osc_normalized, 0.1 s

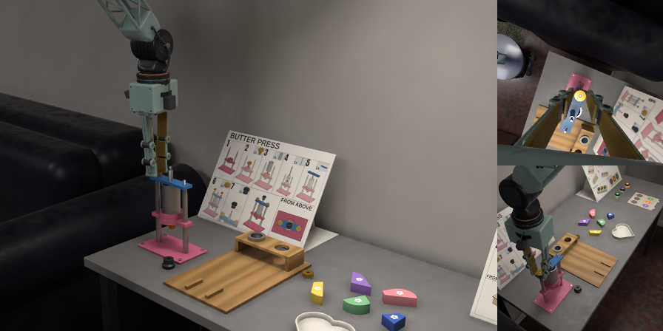R 878 152 1019, 0 0 -100, 97 24 0, 37. Camera -228 -1145 1539, 72 62 -29, 66 -75 1

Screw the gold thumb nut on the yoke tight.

[0.000, 0.000, 0.000, -0.008, 0.010, 0.012, 0.58]
